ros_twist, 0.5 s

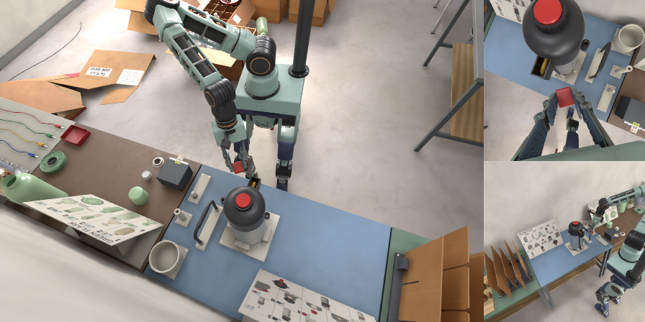R 403 -14 299, 23 13 -97, 47 -88 0, 35. Base. Camera 809 174 1071, -47 -20 -86, -24 97 -9

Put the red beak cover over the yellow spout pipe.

twist: {linear: {x: 0.056, y: 0.068, z: 0.097}, angular: {x: 0.00, y: 0.00, z: -0.70}}
gripper: {position: 0.026}
cmd_vel: {linear: {x: 0.000, y: 0.000}, angular: {z: 0.000}}
